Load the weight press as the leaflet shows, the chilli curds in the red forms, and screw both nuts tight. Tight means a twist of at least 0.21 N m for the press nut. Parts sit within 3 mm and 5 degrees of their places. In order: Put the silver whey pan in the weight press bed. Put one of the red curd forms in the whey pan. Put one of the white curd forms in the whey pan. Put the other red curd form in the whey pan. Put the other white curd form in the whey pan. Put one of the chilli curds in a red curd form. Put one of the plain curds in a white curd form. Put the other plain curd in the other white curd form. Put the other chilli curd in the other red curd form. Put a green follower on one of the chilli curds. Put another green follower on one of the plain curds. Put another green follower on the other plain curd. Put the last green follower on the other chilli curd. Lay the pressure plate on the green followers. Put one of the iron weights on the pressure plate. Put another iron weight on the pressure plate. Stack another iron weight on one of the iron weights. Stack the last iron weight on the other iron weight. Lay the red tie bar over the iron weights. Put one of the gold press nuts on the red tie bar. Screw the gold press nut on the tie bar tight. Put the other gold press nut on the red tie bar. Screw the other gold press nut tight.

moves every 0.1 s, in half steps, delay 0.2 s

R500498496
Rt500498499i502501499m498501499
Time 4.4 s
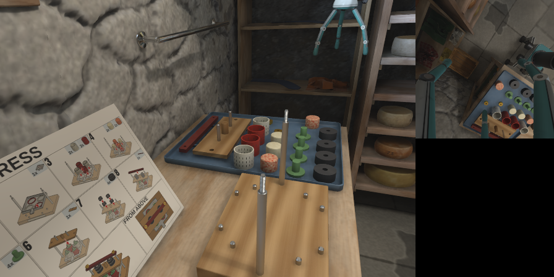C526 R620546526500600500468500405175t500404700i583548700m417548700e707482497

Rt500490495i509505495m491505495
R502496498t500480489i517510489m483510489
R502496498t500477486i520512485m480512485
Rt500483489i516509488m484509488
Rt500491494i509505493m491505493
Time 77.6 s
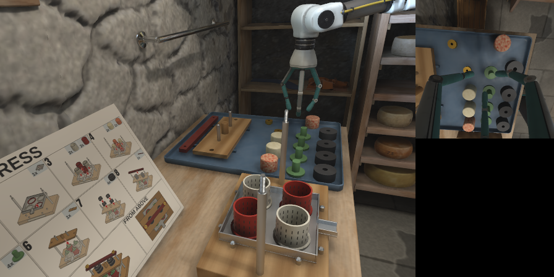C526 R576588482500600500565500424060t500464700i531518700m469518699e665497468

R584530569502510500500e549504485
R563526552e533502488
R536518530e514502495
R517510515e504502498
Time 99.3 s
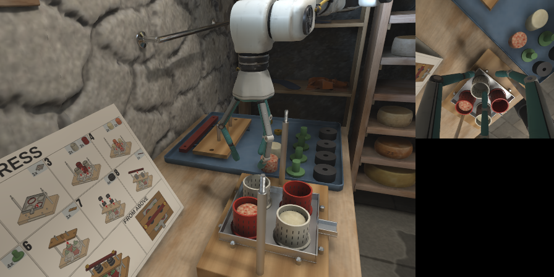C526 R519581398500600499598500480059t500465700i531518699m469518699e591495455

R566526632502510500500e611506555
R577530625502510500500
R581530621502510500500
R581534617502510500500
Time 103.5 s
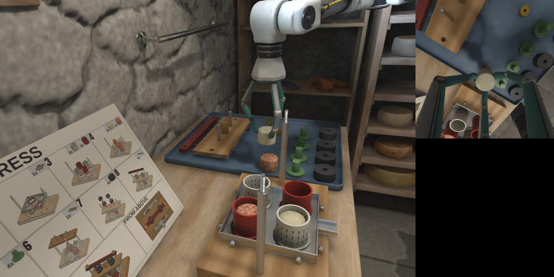C526 R531580425500600500594500466046t500473699i526516699m474515699e610494465

R440468370500506500500e403486450
R448474367500506502500e407488446
R464484366500506502500e417494447
R486498365e425502447
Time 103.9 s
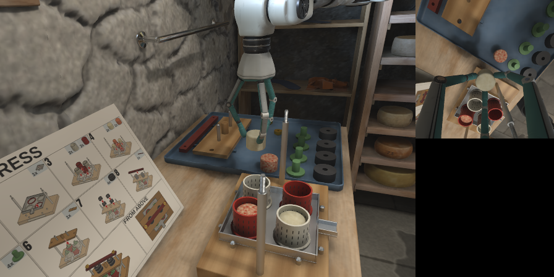C526 R520574406500600500593500463046t500473699i526516699m474515699e593492456

R503508380498504500500e444506459
R512514405
R512514437
R508514466t500505499i493495498m508497498
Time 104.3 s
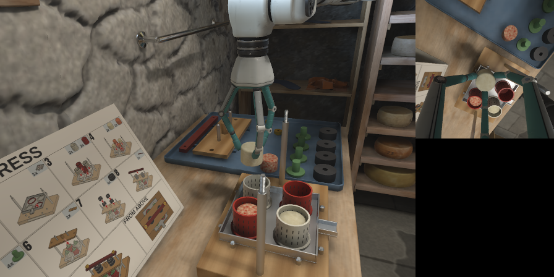C526 R517574386500600500592500461046t500473699i526516699m474515699e582492448

R505512484
R502510494
hold
hold
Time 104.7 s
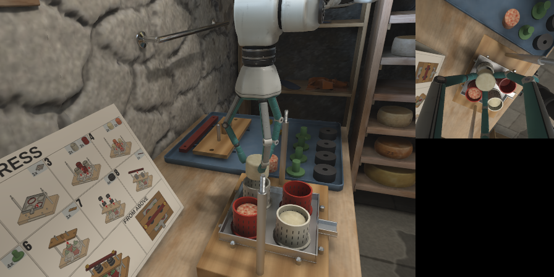C526 R519577380500600500592500460046t500473699i526515699m475516699e580493447

hold
hold
R500502498m506495498
R500506500
R500516500502500500500
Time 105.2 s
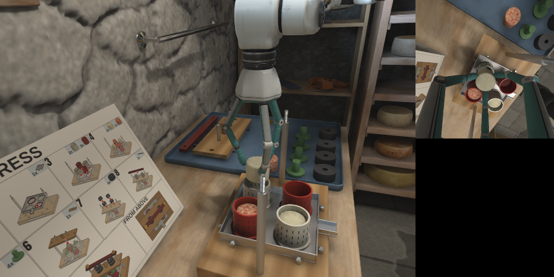C526 R519578380500600499592500460046t500473699i526515699m475516699e580493447

R502524498
R502530498
R500532498
R500532498
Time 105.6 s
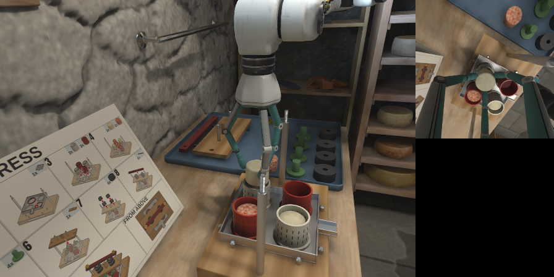C526 R519581380500600500592500460045t500473699i526515699m474515699e580495447

R502530496
R502520496
hold
hold
